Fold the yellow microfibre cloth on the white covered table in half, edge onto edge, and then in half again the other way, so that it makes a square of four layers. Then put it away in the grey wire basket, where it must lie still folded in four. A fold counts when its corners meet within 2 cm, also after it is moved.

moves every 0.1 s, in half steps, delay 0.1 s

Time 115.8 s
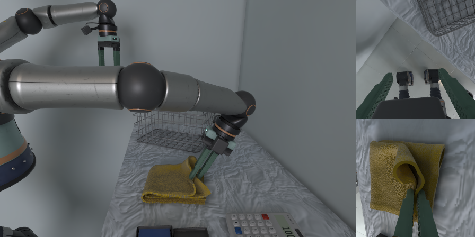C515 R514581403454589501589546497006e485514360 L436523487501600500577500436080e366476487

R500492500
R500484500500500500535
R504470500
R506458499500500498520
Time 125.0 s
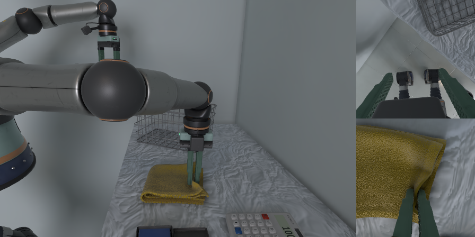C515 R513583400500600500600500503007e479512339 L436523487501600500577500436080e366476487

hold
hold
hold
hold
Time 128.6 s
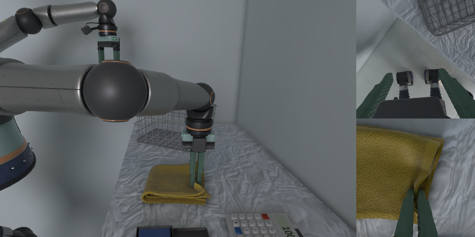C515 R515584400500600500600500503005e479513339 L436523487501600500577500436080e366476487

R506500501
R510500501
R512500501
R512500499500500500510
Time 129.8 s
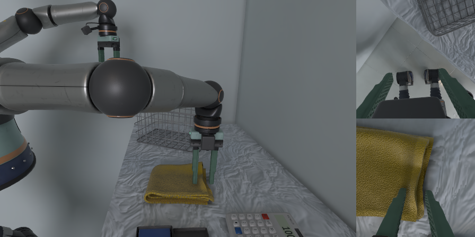C515 R520582400499600500600501503033e480512342 L436523487501600500577500436080e366476487

R497482510e501486506
R495476511500500500511e501486506
R492474513
R493478511500500500505
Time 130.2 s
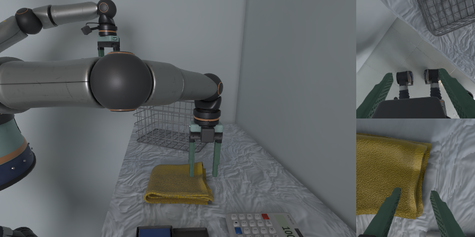C515 R519577403500600500600500503052e480510343 L436523487501600500577500436080e366476487

R497482512500500500500
R497488508
hold
hold
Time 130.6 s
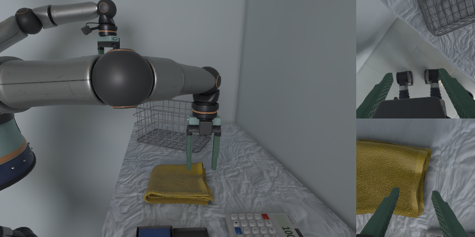C515 R519574404500600500600500503056e480509344 L436523487501600500577500436080e366476487

R500500500
hold
L498500500
R498510500499502506500 L484500502
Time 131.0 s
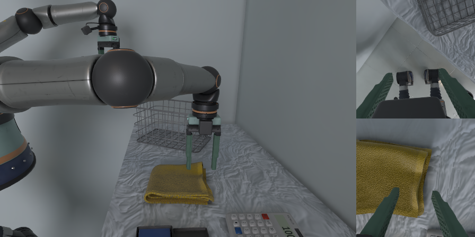C515 R519574404500600500600500503056e480509344 L436523487501600500577500436080e365476487

R496522498500504514504 L465500504
R494532497500506520500 L447500508
R492536497500508522500 L432498511
R494534497500506518500 L426498512e426482530
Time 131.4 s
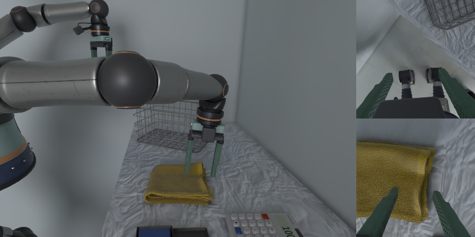C515 R517580404486599500599514498060e482510349 L425523488501600500577500436080e354473494

R496528498501504510500 L424498512
R498526500502502504500 L424500510
R498524500500500502491 L430500510
R496516500 L445500508
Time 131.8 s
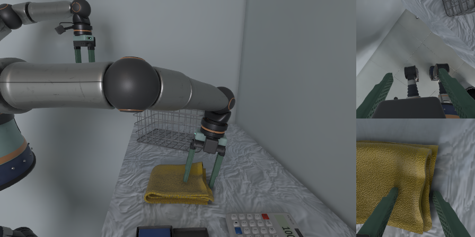C515 R517586404481598501598519497059e483512351 L409523491501600500577499436080e338471499

R492508501500500500483 L461500504
R488508499 L482500502
R490508499500500500490
R488508499
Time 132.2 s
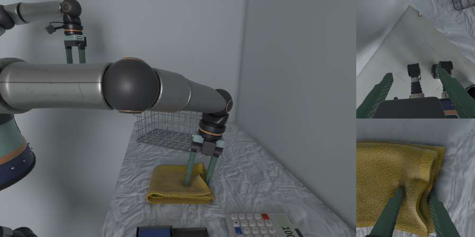C515 R515587404481598501598519497035e482512350 L403523491501600500577499436080e333472501

R490508499500500500490
R488510499
R490510499498500498490
R488512499498500500490
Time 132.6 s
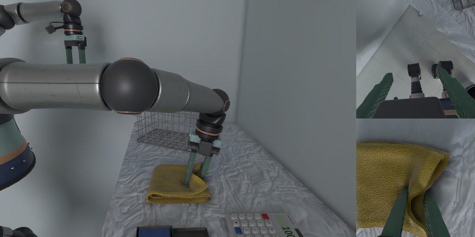C515 R513586404481598501598519497020e482512348 L404523491501600500577500436080e333472501

R488514499500500500490
R488514499500500500491
R490516499498500500492
R492516497498500500492
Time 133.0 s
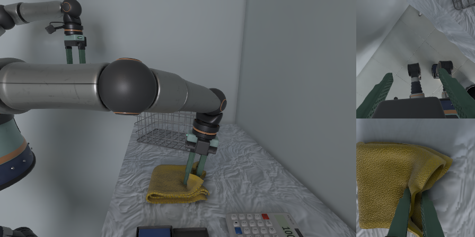C515 R512586404481598501598519497015e482512347 L403523491501600500577500436080e333472501

R494516497498500502493
R494516497500500502493
R494516497500500500493
hold
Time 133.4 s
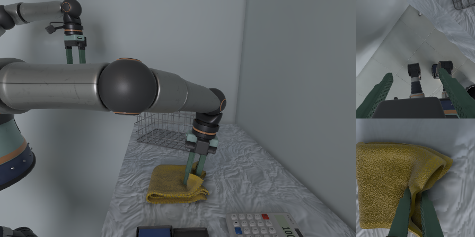C515 R512586404482598501598519497015e482512347 L403523491501600500577500436080e333472501

R494516497498500502500
hold
hold
hold
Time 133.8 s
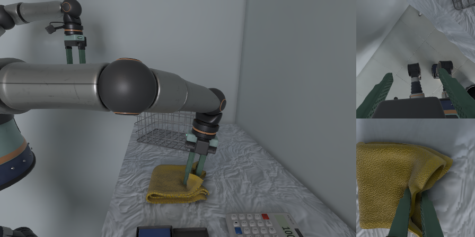C515 R512586404481598501598519497015e482512347 L404523491501600500577500436080e333472501

hold
hold
L504500502
hold
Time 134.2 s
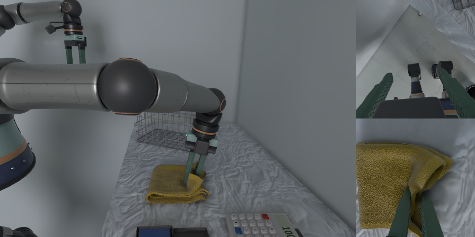C515 R512586404481598501598519497015e482512347 L404523491501600500577500436080e333472501

hold
hold
R488498499499500492500
R482478498498500484500
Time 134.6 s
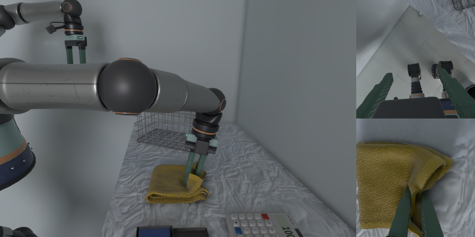C515 R511586404483599501599517497014e481512346 L404523491501600500577500436080e334472501

R480456498498500478500
R480436502499500472500
R479430506499502470500
R479428508499502472500
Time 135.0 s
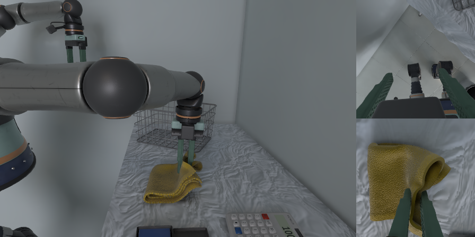C515 R506573405503600500600497497014e478511338 L404523491501600500577500436080e334472500

R474422513498502478500e496480498
R470414519498502484500e501470510
R469412525498504486500
R470416531498504486500
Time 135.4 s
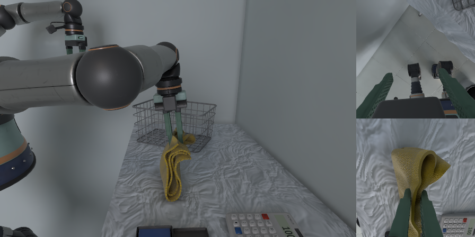C515 R500555408518598499598482495014e478506339 L404523491500600500577500436080e334472501

R475418541499506488500
R478420552499508490500
R483424560499510490500
R486428569499510490500e499438578
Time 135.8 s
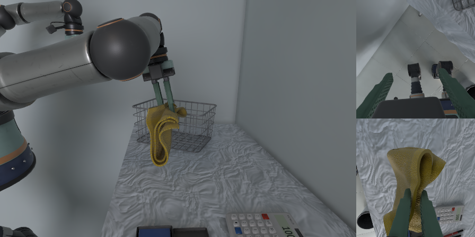C515 R495537419526597497596474490014e480495351 L404523491501600500577500436080e334472500

R488432575499510490500e493436584
R488436575499510492500e483436583
R487442581499510494500e472438585
R486448585500510496500e464440589
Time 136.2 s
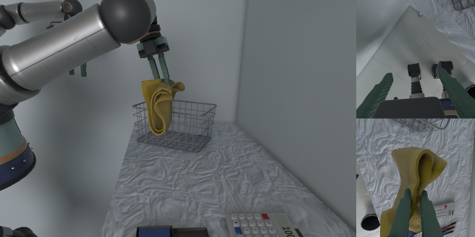C515 R492523436531595494593469483013e476481370 L404523491500600500577500436080e334472500

R486454589500512496500e457448592
R486460591502512498500e457466596
R485468595504510498500
R485476599508508499500
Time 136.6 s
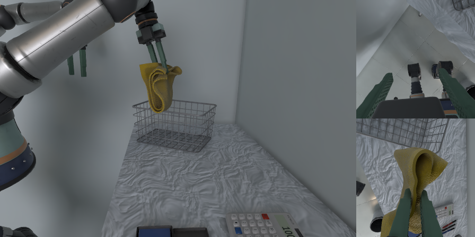C515 R488514456531595492591468475013e466473392 L404523491501600500577500436080e334472500

R484484603516506498500
R482490605525502497500
R482496605527500497500
R482500607528500497500
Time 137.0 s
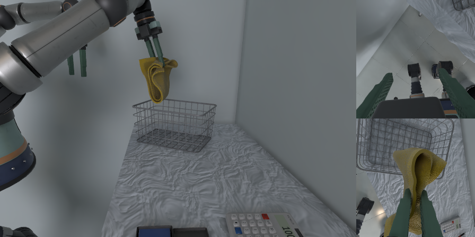C515 R484512479532595505590471468013e458475408 L404523491501600500577500436080e334472500

R482508607528502497500
R481518600528502497500
R483542581518502500500
R486562557506502503500
